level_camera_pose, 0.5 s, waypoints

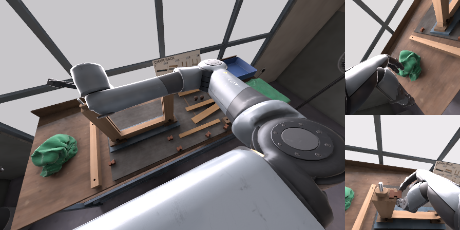R -306 373 321, -38 92 -13, -10 10 99, 6, tips 17 32 123, 25 63 124, 6 45 63, -14 43 56. L -655 458 31, -11 97 -20, 13 -19 -97, 80, tips 17 1 123, 28 -94 125, 6 -95 125, -17 -95 121. Base. Head -24 55. Camera 742, 0 82 57, 100 0 0
R423593330462592487490510599006t500500500i500500500m500500500r500500500 L336615258489597480513481403080t500500500i500500500m500500500r500500500 B500500500 E500500

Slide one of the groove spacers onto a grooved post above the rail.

R423593330464592488487508599000t504517494i499483494
